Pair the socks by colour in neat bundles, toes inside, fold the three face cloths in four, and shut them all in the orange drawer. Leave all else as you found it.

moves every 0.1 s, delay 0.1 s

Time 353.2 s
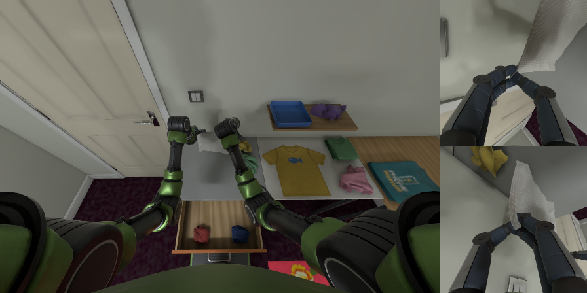C555 R509664393487589543429522433000t500503642i512501646m488497644e537648283 L461664392506564576522574436000t500502645i512496648m488499646e447649282 E500555

hold
hold
hold
hold
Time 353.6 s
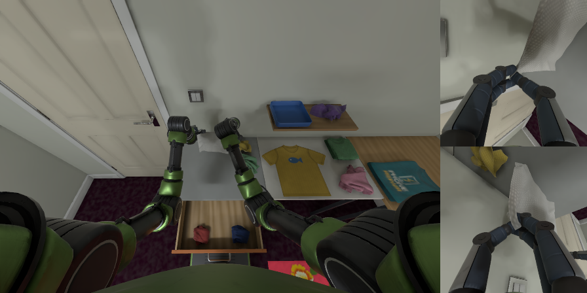C555 R509664393487589543429522433000t500503642i512501646m488497644e537648283 L461664392506564576522574436000t500502645i512496648m488499646e447649282 E500555

hold
hold
hold
hold
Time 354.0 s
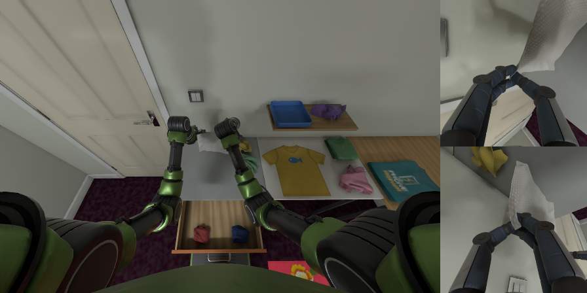C555 R509664393487589543429522433000t500503642i512501646m488497644e537648283 L461664392506564576522574436000t500502645i512496648m488499646e447649282 E500555

hold
hold
hold
hold
hold
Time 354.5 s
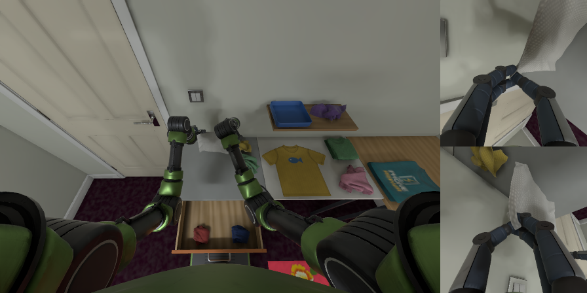C555 R509664393487589543429522433000t500503642i512501646m488497644e537648283 L461664392506564576522574436000t500502645i512496648m488499646e447649282 E500555

hold
hold
R503505496 L498505497500500501500
R502510495500501500500 L498510495
R502517492 L498517492
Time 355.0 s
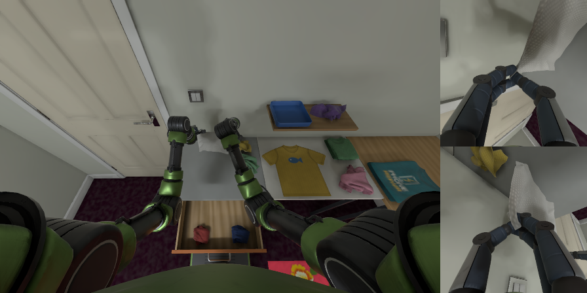C555 R508664393487589544429522433000t500503642i512501646m488497644e537648282 L461665392506564576521574436000t500502645i512496648m488499646e447650281 E500555

R501521489499501501500 L498521490
R501524485 L498524486
R501524482 L498524482499499500500
R501523477499501500500 L499523477
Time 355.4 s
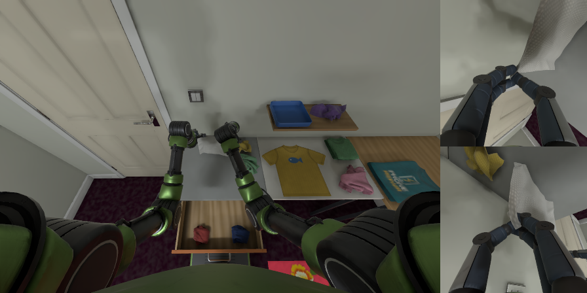C555 R508671390486589543429521433000t500503642i512501646m488497644e538650278 L461671389505564576521574436000t500502645i512496648m488499646e446652276 E500555

R502521474 L499521474
R502519471499502500500 L499520471498500500500
R503518469499502500500 L499519469
R503518469499502500500 L500518469498500500500
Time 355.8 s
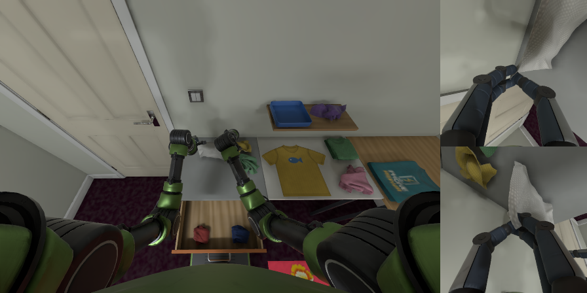C555 R508678383486589542428520434000t500503642i512501646m488497644e541653271 L461678381505565575521573435000t500502645i512496648m488499646e445654267 E500555

R503518468499502500500 L500518469498500500500
R503518468499502500500 L500518469497500500500
R503519469498503500500 L500519469497500500500
R502519469 L500519469497499500500
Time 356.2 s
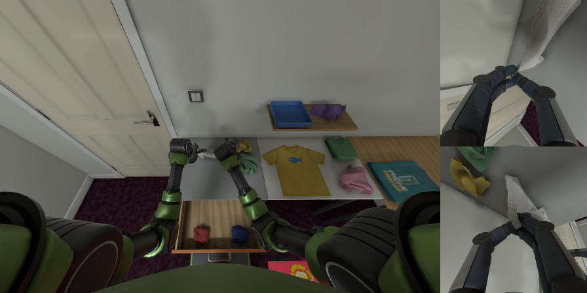C555 R508684373486590542426519435000t500503642i512501646m488497644e544655263 L461684372505567574521572433000t500502645i512496648m488499646e445656259 E500555

R502519469498502500500 L500519470497499500500
R503520469499502500500 L499520470497500500500
R503519470499503500500 L499520470496500500500
R503520470499503500500 L500520470
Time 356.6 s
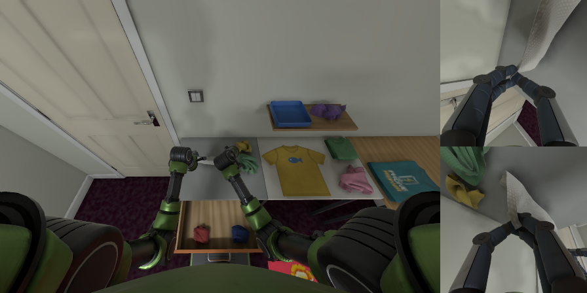C555 R508689365486590541425517436000t500503642i512501646m488497644e546656258 L461689364504569572521570432000t500502645i512496648m488499646e444657252 E500555

R503520470499503500500 L500520470496500500500
R502521470498503501500 L500521470496500500500
R502521470498503500500 L500521471496500500500
R503521471498503500500 L500522471496500500500
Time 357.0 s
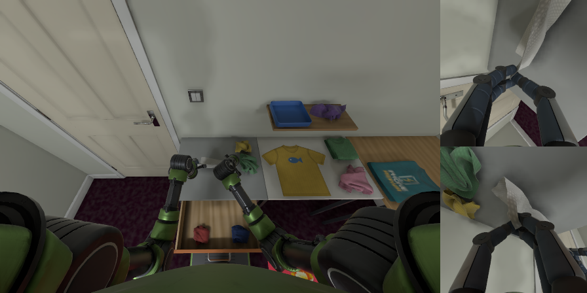C555 R508697355486591540423516438000t500503642i512501646m488497644e551657250 L461696354504572569521567429000t500502645i512496648m488499646e443657243 E500555

R503521471498503500500 L500522471496500500500
R503522471497504500500 L500522471496500500500
R502521471497504501500 L500522471496500500500
R502521471497504500500 L500522471496500500500
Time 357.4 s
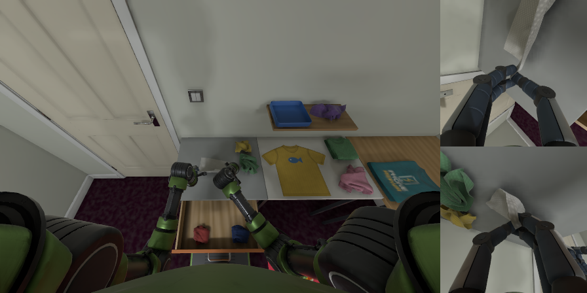C555 R508704346487591538421514441000t500503642i512501646m488497644e554657245 L461703346504575566521564426000t500502645i512496648m488499646e441656236 E500555

R502521471496505500500 L500521472495500500500
R503520473496505500500 L500520472494500501500
R503518475495506500500 L500518475494500501500
R502515479496505500500 L500515478495500500500
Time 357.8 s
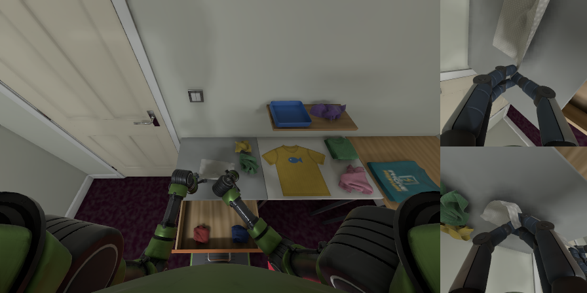C555 R509710338488593535418511444000t500503642i512502646m488497644e557657243 L461710337504578562520560423000t500502645i512496648m488498646e440656231 E500555

R502511482497504500500 L499512482496500500500
R502507487 L499508488
hold
hold
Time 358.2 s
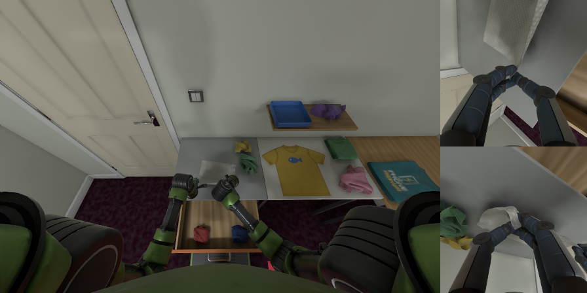C555 R509714333489594533416509447000t500503642i512502646m488497644e558657242 L461714333503581559520557421000t500502645i512496648m488498646e440655229 E500555

L500501497
hold
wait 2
R502498501499501500500 L500498502499500500500
R502496504498503500500 L500496507498501500500
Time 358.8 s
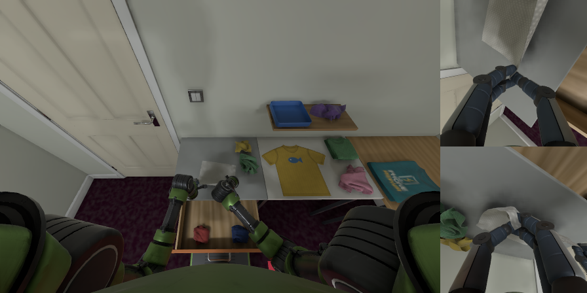C555 R509714333489594533416508447000t500502642i512502646m488497644e558657242 L461714332503581559520557420000t500502645i512496648m488498646e440655229 E500555

R502494508497505501500 L501494513497502501500
R502492511496507502500 L501493517496504501500
R501490513496508503500 L501491521495505502500
R501489515495509503500 L502490523494506502500
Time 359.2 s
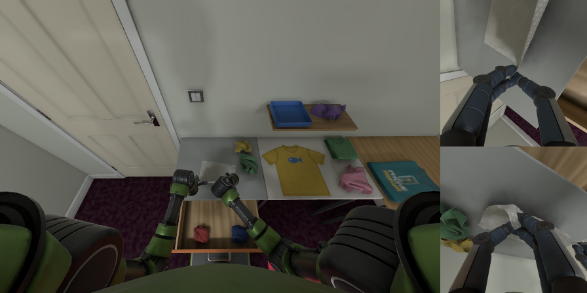C555 R509712337489595530412505452000t500502642i512502646m488497644e554657245 L462712338504583556516554418000t500502645i512496648m488498646e441656236 E500555

R502490516495509503500 L502490524493506502500
R502491517495510503500 L503491525493505502500
R503493518495511503500 L503493526493504501500
R503496520495512502500 L504496527493502501500
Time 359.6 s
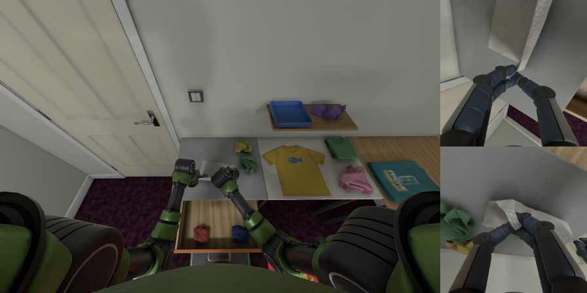C555 R509709341488596526408499460000t500502642i512502646m488497644e551657249 L462709344505587550510549413000t500502645i512496648m488498646e443657245 E500555

R503499522495512502500 L504499528493501501500
R504502522495512501500 L505502528493500501500
R504504522496511501500 L504504527493500501500
R505507522497511501500 L504506526493500501500
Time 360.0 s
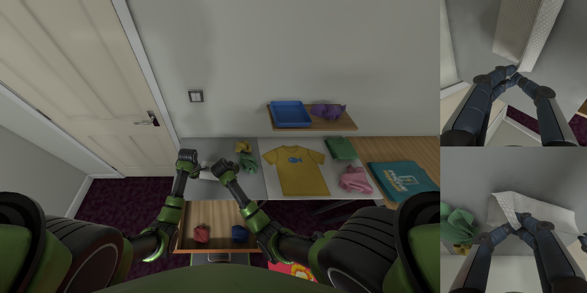C555 R510710349490597522403495475000t500502642i512502646m488497644e545656259 L464710355505591542509541409000t500502645i512496648m488498646e446655262 E500555

R504509522497510501500 L504509525494500501500
R504511521497510501500 L504511524494500501500
R504512521497509501500 L504513524494500501500
R504514520497509501500 L504514523495500500500
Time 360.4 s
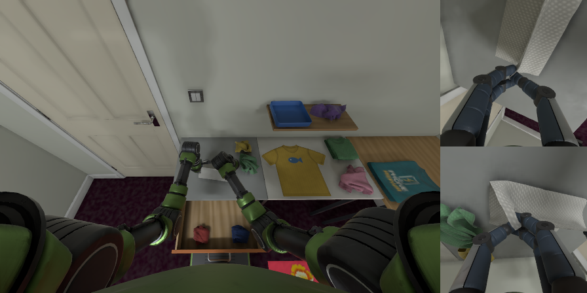C555 R511713355491598520401494484000t500502642i512502646m488497644e542654265 L465713362504593536509535407000t500502645i512496648m488498646e447653271 E500555

R504515520498508501500 L504514522495500500500
R504516520499508501500 L504515521496500500500
R504516518499508501500 L504515520496500501500
R504515516500508501500 L503514517496500501500
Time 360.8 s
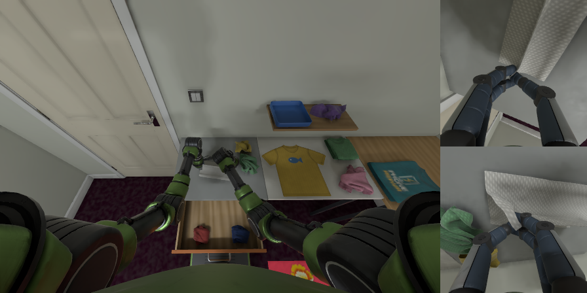C555 R512718362491598518400492494000t500502642i512502646m488497644e539652273 L466718369504595531509530405000t500502645i512496648m488498646e449649282 E500555

R503513513500506501500 L503512514
R502509511500505501500 L502509510498500500500
R502506506 L501506506
R501502503
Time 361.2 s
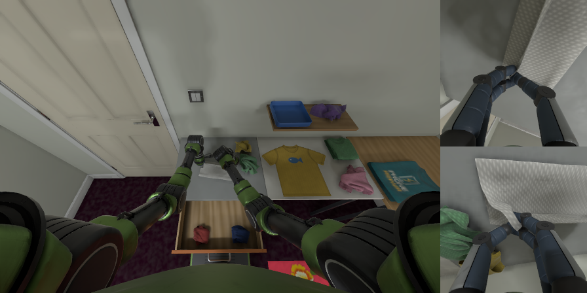C555 R513722367491598518400491501000t500502642i512502646m488497644e537649279 L467722373503596527508527404000t500502645i512496648m488498646e450644291 E500555

hold
hold
hold
R500501500 L500501501
R501502502 L501502502
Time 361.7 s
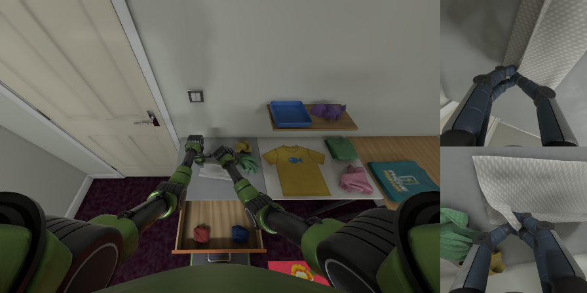C555 R513723367491598518400491501000t500502642i512502646m488497644e537649281 L467723374504596527508527404000t500502645i512496648m488498646e451643293 E500555

R501504504499501500500 L501504504499501501500
R501505506498502500500 L501505505499502501500
R501507506498502500500 L501506507499502501500
R501508506498502499500 L501508507499502501500
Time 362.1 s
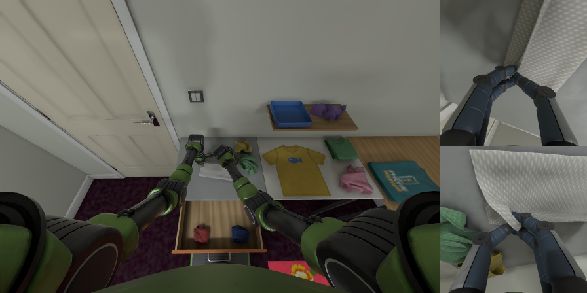C555 R513724369492598517400491503000t500502642i512502646m488497644e536648283 L467724376503596526507526404000t500502645i512496648m488498646e451642295 E500555

R501508506497502499500 L501508506
R501508505497502499500 L501507505
R501507504497502499500 L501506503
R502505502 L500505502
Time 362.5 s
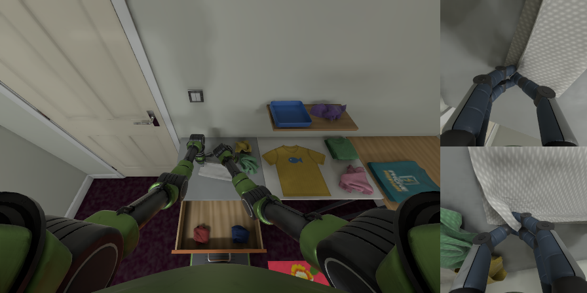C555 R513727371493599514400492505000t500502642i512502646m488497644e534645288 L468727378503597525506525403000t500502645i512496648m488498646e452638300 E500555

R501502501 L500503501
R501501500
hold
hold
